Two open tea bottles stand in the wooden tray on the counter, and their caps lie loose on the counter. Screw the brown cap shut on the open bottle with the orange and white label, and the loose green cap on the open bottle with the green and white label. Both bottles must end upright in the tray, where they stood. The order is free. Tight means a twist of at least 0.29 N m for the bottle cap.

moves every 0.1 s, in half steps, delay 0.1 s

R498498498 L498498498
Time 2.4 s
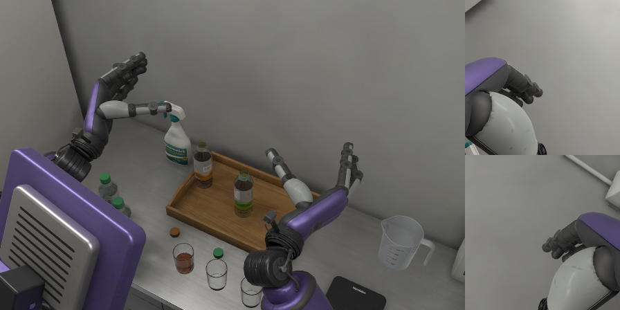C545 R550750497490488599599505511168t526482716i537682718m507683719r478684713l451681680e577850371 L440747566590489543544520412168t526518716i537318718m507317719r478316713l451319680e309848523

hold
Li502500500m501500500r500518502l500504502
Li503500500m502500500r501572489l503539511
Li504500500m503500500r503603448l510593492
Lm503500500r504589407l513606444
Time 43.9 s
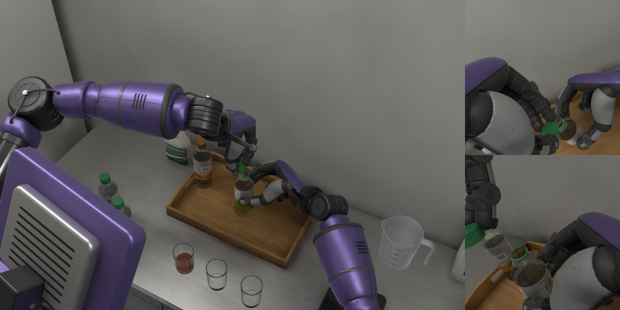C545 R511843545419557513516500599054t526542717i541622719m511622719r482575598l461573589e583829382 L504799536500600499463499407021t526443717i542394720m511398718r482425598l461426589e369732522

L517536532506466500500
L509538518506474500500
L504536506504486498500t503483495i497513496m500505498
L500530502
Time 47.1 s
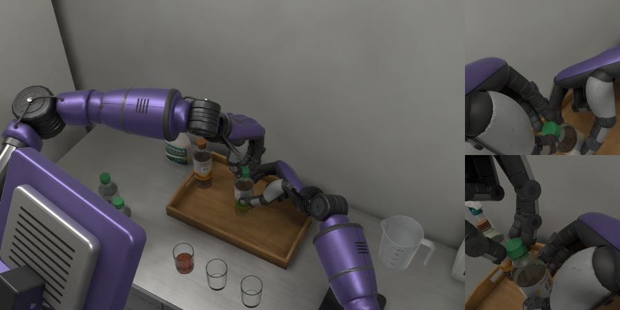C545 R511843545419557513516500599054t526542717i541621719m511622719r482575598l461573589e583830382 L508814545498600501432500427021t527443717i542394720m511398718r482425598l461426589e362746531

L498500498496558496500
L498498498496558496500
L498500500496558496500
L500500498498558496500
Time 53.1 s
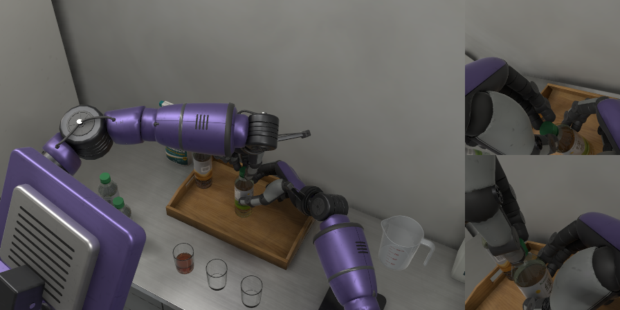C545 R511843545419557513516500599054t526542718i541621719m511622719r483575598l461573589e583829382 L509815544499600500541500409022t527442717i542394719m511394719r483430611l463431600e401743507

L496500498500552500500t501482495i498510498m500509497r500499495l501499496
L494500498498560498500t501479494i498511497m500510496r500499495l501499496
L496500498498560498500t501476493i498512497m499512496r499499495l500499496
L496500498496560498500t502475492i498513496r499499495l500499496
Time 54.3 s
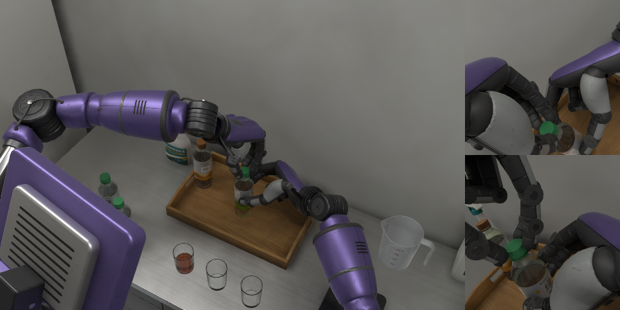C545 R511843545419557513516500599054t526542718i541621719m511622719r483575598l461573589e583829382 L508815544498600502427500432021t527441717i542394720m511394719r482426598l461427589e361751532

L496500500496558496500
L498500500496558496500
L498500500496558496500
L498500500496558498500
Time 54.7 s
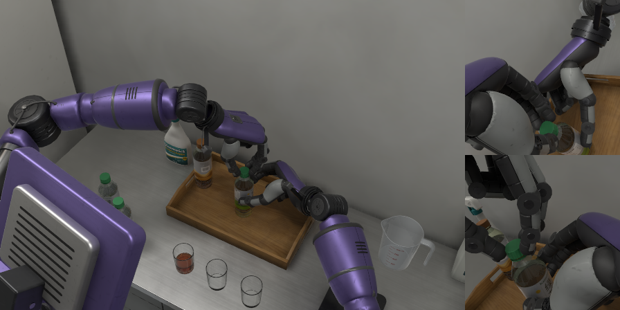C545 R511843545419557513516500599054t526542718i541621719m511622719r483575598l461573589e583829382 L508815545499600502404499471021t527441717i542394720m511394719r482426598l461427589e355760536

L498500500498558498500
L500500500498556498500
L500500498498556500500t499475492r500499499
L500500498498558500500
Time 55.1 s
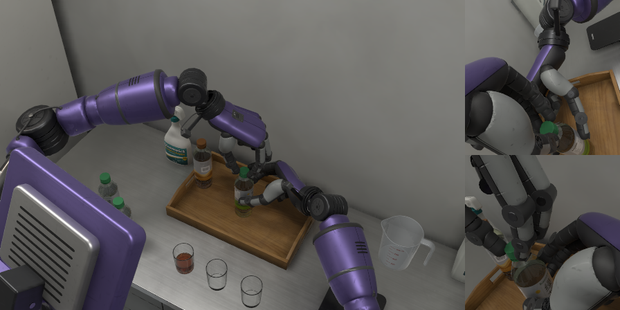C545 R511843545419557514517500599054t526542718i541621719m511622719r483575598l461573589e583829382 L508815545500600501401500515021t529441717i542394720m510395719r482425598l461427589e359770537

L500500498498558500500t496475492i497514495m500510496
L500500498498556502500
L498500496500552502500t493476492
L500500492500546502500
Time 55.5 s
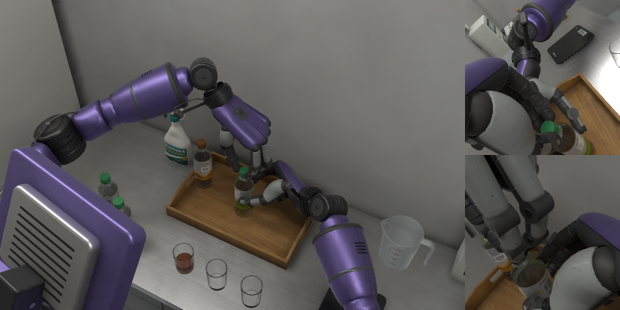C545 R511843545419557514517500599054t527541718i541621719m511621719r483575598l461573589e583829382 L508815546501600500417501555020t533441717i542393720m510396718r482425598l461427588e373774532

L498498492502538502500
L496498492502522504500t490476492m500508496
hold
Lt488476492m501507497
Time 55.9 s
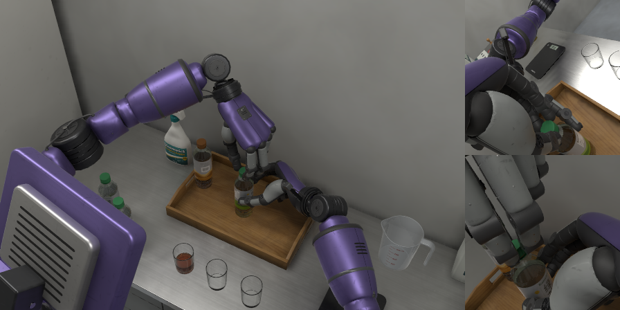C545 R511843545419557514517500598054t527541718i541621719m511621718r483575598l461573589e583829381 L508815545501600499434501575019t534441717i542393720m510397718r482425598l461427588e385772526

hold
Rt499521495i499491498m500493498 Lt493482494i498512496m501505497
Rt500508499i500497500m500497500 Lt496493498i499505499m500502499
Rt500499500i500501500m500501500l500500501 Lt500501500i500499500m499500500l500500501
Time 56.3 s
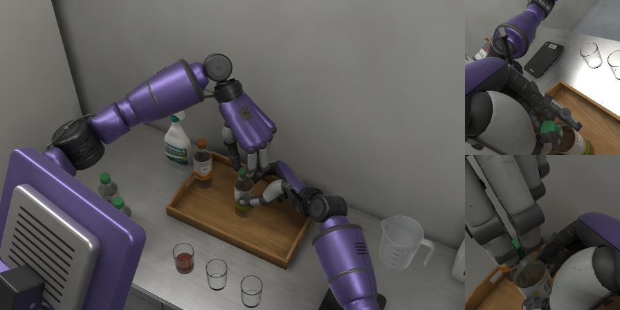C545 R511843545419557515517499598054t527540718i541620718m511621718r483575598l461573589e583829381 L508815545500600500434500575020t534441717i542393720m510397718r482425598l461427588e386771525

Rt500499500i500502500m500502500l500500501 Lt499502500i500498500m499498500l500500501
Rt500498500i500503500m500503500l501500500 L498500496t499503500i500497500m500496500l501500500
Rt500498500i500504500m500504500l501500500 Lt499504500i500497500m500495500l501500500
Rt500496499i500507500m500506500r500499503l501499503 Lt496506500i499496500m501492501r500501503l500500504
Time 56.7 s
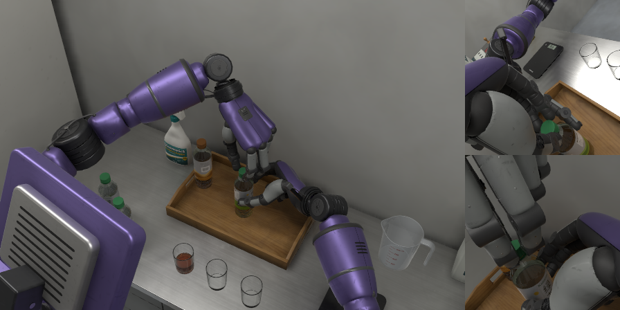C545 R511843545419557514516500599060t527537718i541623719m511623719r483575598l461573589e583829382 L508815545500600500434500575025t534444718i542390720m509395718r482425598l461427589e386771525

Rt499497499r500496511l501496509 Lt494504500i499498499m501493501r500504511l501503508
Rt499499500i500502501r500497508l501497506 Lt494503500r500503508l502505508
Rr500497511l502497510 Lt496501500r500505508l502503508
R500498496t500497500i500503500m500504500r500499508l501499507 L496496498t498504500i500497500m501497500r500503506l500499505
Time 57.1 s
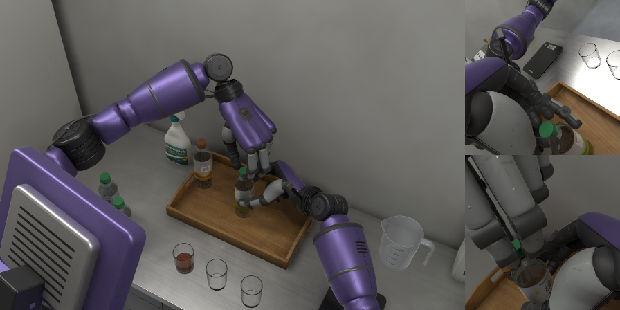C545 R511843545419557513516500599069t527534717i541629719m511629719r483572606l462570596e583829382 L508816545500600500435500576035t529449718i541387719m510387719r483428606l462430596e387771525

R512494494t500494500i500506500m500506501r500499508l501499507 L496480496t499512500i500488500m501489500l500499505
R528490493 L496462496m500489500r500500504l501500503
R548486489t500497500 L492442498494490496500m500492500r500499503l502502503
R560484488m500501500 L484436502488478496500l501501502
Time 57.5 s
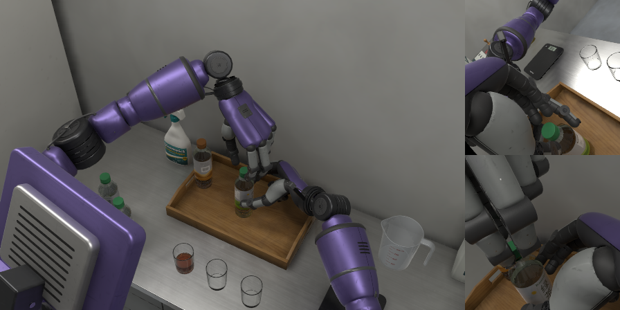C545 R514842544419557513516500599078t526529718i541634719m511634719r483570615l462568604e584829381 L508812546500600500435500576055t527458718i541377719m511378719r483431612l462431602e387769524

R564482486500504500500 L464444511486468494500t500501500r500498502e457500527
R565478482500508500500 L450452515482466491500e427516538
R561462468500514500500 L438462516480466489500r500499501
R549442455500520500500 L432470516480466489500
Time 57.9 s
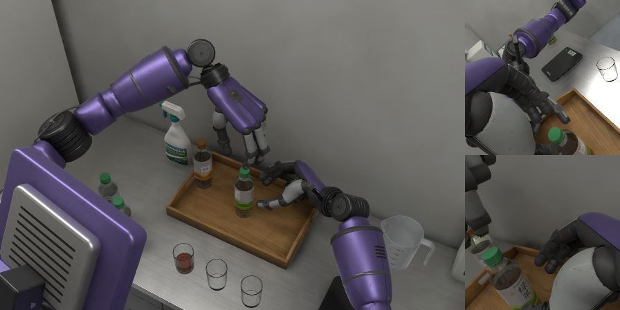C545 R528839542419557516519500598080t526529718i541634720m511635719r483571615l463568604e587827376 L502800547504600491421509560060t527461718i541375719m511375719r483430615l463432604e373769532

R536430445498524498500 L428482516478466491500
R524426441498524498500 L426484516478468491500e405546525
R516426440500522500500 L425488518478468491500e409540521
R512428440500520500500e521464455 L427490518478468491500e408542513
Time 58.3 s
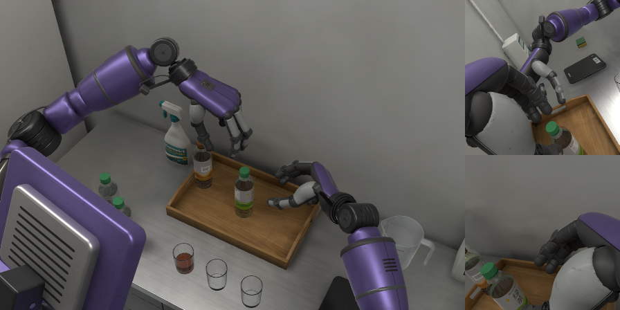C545 R537826532424557530537500593080t526529718i541635720m511635719r483571615l463568604e595820360 L489795550514597481409520536060t527461718i541375719m511375719r483430615l463432604e346777540

R510428440498520500500 L428494516478468493500e410542507
R508422442498520502500 L428490516480470493500e412534501
R506436446498516500500 L432494512482474495500
R505444456498512500500 L444498510484476496500
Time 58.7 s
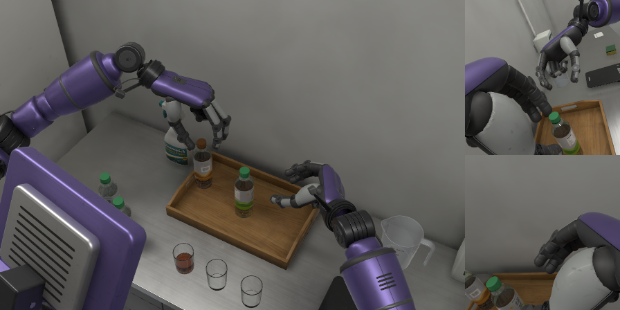C545 R540810520431557545554500584080t526529718i541635720m511635719r483571615l463568604e600810344 L474793553526593473405529509060t527461718i541375719m511375719r483430615l463432604e320784542

R505460468496508500500 L460500509488482498500
R503472476498504502500 L470498507492490498500
R500482486 L484496502494496500500
hold
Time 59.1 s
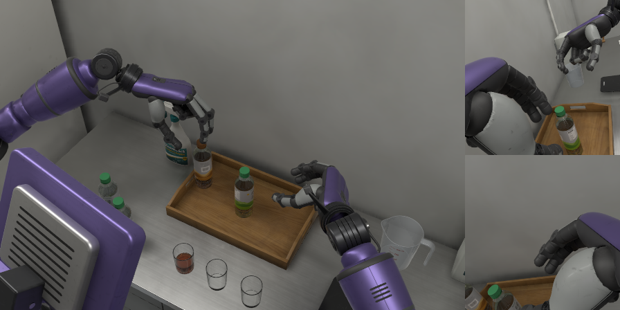C545 R542801513436557552563500578080t526529718i541635720m511635719r483571615l463568604e602805338 L465792555533589470406533492060t527461718i541375719m511375719r483430615l463432604e305788541

hold
hold
R496498498500500500500
L496496496
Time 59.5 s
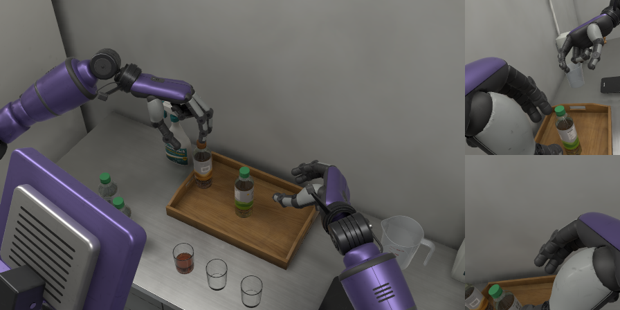C545 R542800513435557550561500579080t526529718i541635720m511635719r483571615l463568604e602805338 L465793556533589469406532491060t527461718i541375719m511375719r483430615l463432604e305788541

hold
hold
hold
hold
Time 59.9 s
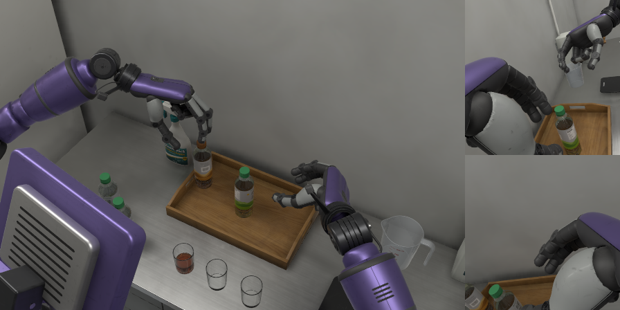C545 R542800513435557551562500579080t526529718i541635720m511635719r483571615l463568604e602805338 L465792555533589469406532492060t527461718i541375719m511375719r483430615l463432604e305788541

hold
hold
hold
hold
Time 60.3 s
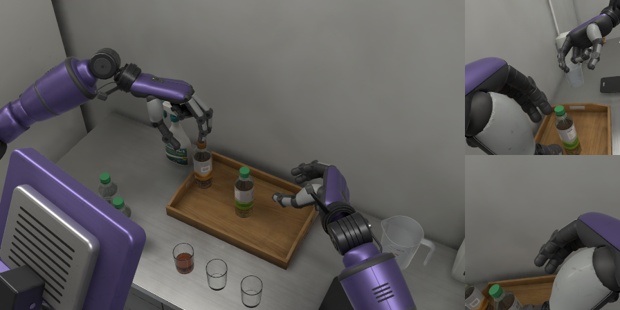C545 R542800513435557551562500579080t526529718i541635720m511635719r483571615l463568604e602805338 L465792555533589469406532492060t527461718i541375719m511375719r483430615l463432604e305788541

hold
